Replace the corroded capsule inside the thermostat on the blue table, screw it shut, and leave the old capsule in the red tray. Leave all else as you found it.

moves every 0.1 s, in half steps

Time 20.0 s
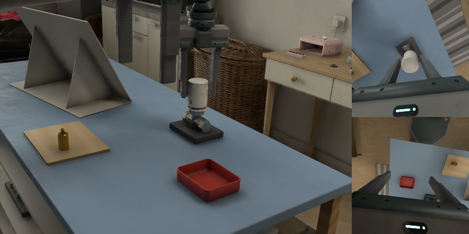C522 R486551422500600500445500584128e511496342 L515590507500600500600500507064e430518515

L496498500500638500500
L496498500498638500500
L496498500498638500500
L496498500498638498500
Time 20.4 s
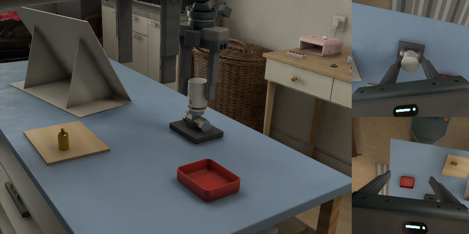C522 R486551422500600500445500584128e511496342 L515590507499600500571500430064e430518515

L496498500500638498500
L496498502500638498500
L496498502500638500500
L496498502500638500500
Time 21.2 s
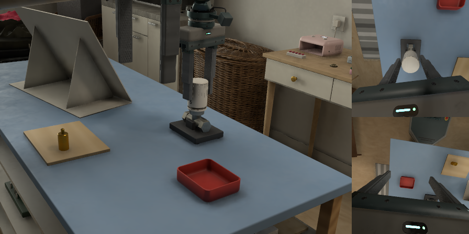C522 R486551422500600500445500584128e511496342 L515590507500600500420500439064e430517515

L496498500498636500500
L496498500500630500500
L496498500500592500500
hold
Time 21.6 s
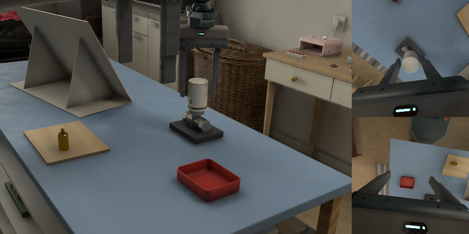C522 R486551422500600500445500584128e511496342 L515590507500600500401500512064e430517516

hold
hold
hold
L496498500500500500460
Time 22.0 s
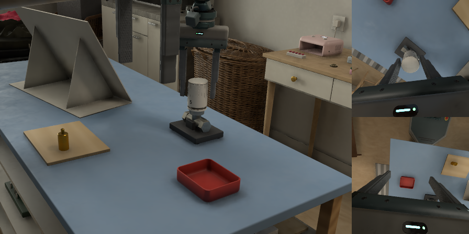C522 R486551422500600500445500584128e511496342 L515590507500600500401500517064e430517516

L496498500500500500460
L496498500500500500460
L496498500500500500490
L496498500500474500490
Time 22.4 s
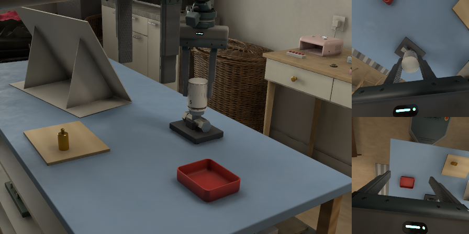C522 R486551422500600500445500584128e511496342 L515590507499600500401499517049e430517515

L496498500500430500490
L496498500500388500500
L496498500500368500500
L498498500500364500500
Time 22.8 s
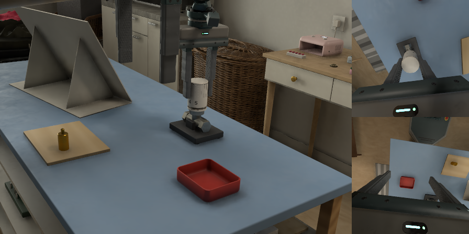C522 R486551422500600500445500584128e511496342 L515590507500600500412499453049e430517515

L498498500500364500500
L498498500500362500500
L498498500502362500500
L498498500502362500500
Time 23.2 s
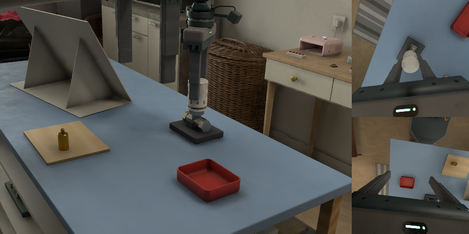C522 R486551422500600500445500584128e511496342 L515590507500600500477500403049e430517516

L498498500502362500500
L498498500502362500500
L498498500500362500500
L498498502500362500500
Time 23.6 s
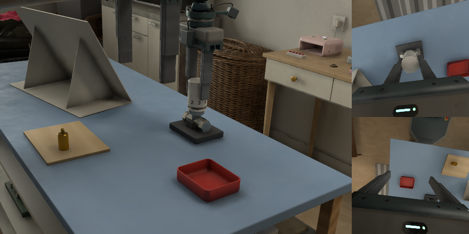C522 R486551422500600500445500584128e511496342 L515590507500600500559500419049e429517516

L498498502500362502500e507510486
L498498502500362502500
L498498502500362502500
L496498500500362502500
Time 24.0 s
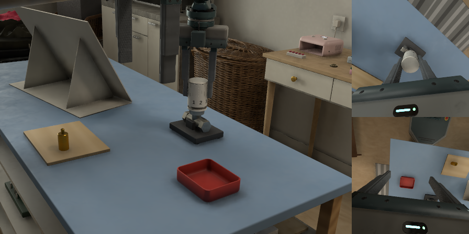C522 R486551422500600500445500584128e511496342 L515590507500600500600500491049e430518516

L496498500500362502500
L496496500500362502500
L496494502500362502500
L496490502500362502500
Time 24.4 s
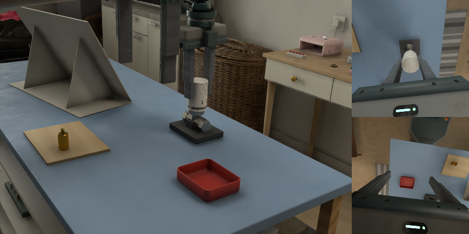C522 R486551422500600500445500584128e511496342 L515590507500600500572500569049e430519516

L496490500500388500500
L496490500498432500500
hold
hold
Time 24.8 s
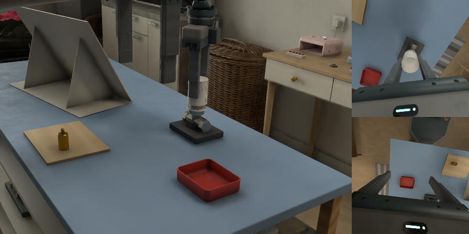C522 R486551422500600500445500584128e511495342 L515589507500600500539500592049e430518516

hold
hold
L496468502
R498498504500500500460 L496438502502500500500
R506504528500496500460 L496412502
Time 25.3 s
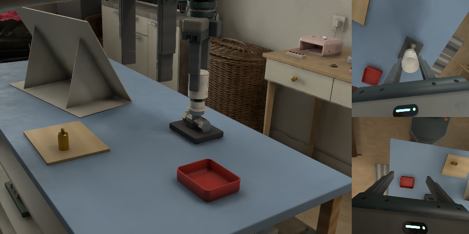C522 R487551422500600500445500584092e511496342 L515582507500600500539500592049e429516516

R517512559500492500460 L492410504
R529522598500488500460 L481420523
R539528626500484498478 L463438550498504502500
R544532643500482498500 L439462583498508502500
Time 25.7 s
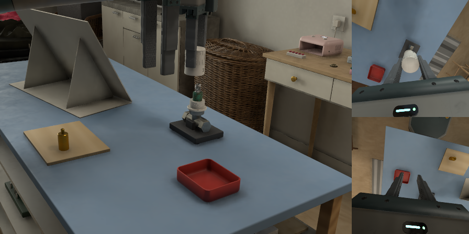C522 R493555439499600499439500579045e512498355 L511569512500600500541500591049e427508519

R544532649500482498500 L422480608498512500500
R544534647502482498500e487518629 L409492621500514500500
R546532645502482498500e479518629 L407498625500516500500
R546532643502482498500e469514634 L407500623500516502500
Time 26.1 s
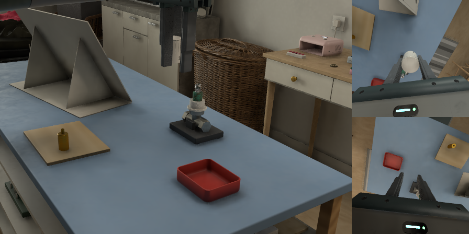C522 R501561466499600499430500572045e510501379 L496568534500600500549500587049e413507536

R548532643502482498500 L409502623500516502500
R548532643502482496500 L411502621500514500500
R546530639504482496500 L415502620500514500500
R539530622504484496500 L424502604500512500500
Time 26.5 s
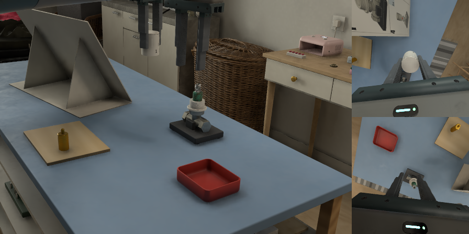C522 R509567491498600499423500564045e502504404 L481569556500600500556500583049e397509548

R534532604502486496500 L435500585500510502500
R531534586502490496500 L448498567502508500500
R523540561 L463498546502506500500
R514544539 L476498529502504500500
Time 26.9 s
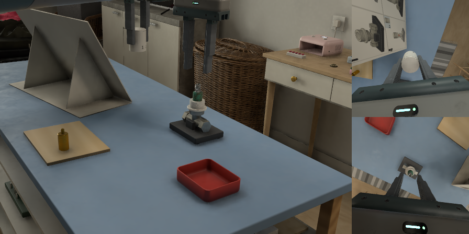C522 R514574506499600499419500559045e489508424 L472569568500600500560500580049e388509553

R507534516
hold
hold
hold
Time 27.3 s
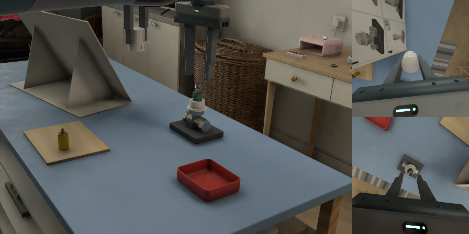C522 R515577508500600500419500559045e487511427 L472569569500600500561500579049e388509553

hold
hold
hold
R498496492 L500498496
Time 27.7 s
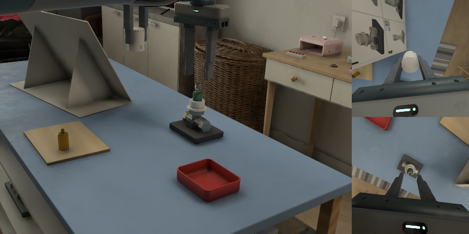C522 R515577508500600500419500559045e487511427 L472570569500600500561500579049e388509553

L500496494
R496496492 L500496494
L500496494
hold
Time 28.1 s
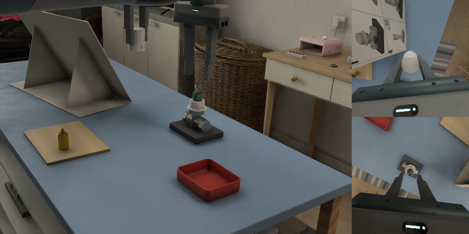C522 R515577507500600500419500559045e487510426 L472569569500600500561500579049e388509553

hold
R498518496500500500487
R498536494
R498548494
R500544494
